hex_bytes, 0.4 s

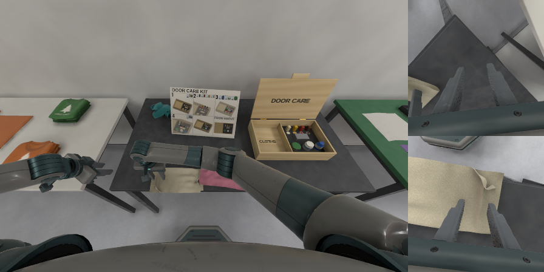R -236 732 297, 0 100 0, -100 0 -2, 43. L -459 630 296, 0 91 42, -82 -24 53, 42. Base. Head 0 52. Camera 771, 0 79 61, 100 0 0

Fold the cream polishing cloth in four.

77B5576307FB7FB81FA9A800800800800800800AC5800800800800800
